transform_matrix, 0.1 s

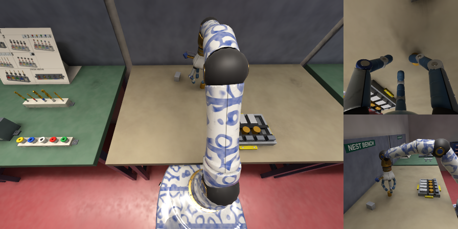R 576 4 950, -2 1 -100, 52 -86 -2, 42, tips 0 -29 147, 25 14 147, -25 14 147. Base. Head 0 55. Camera 12 151 1416, 57 0 -82, 0 -100 0
matrix: 0.856 0.516 -0.020 0.576 0.516 -0.857 0.006 0.004 -0.014 -0.015 -1.000 0.950; gripper: 0.042; thumb: 0.000 -0.029 0.147; index: 0.025 0.014 0.147; middle: -0.025 0.014 0.147
base: 0.000 0.000 0.000
head: 0.001 0.961

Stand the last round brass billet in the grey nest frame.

matrix: 0.857 0.516 -0.003 0.600 0.516 -0.857 -0.003 -0.029 -0.004 0.001 -1.000 0.940; middle: -0.025 0.015 0.147
head: -0.002 0.960
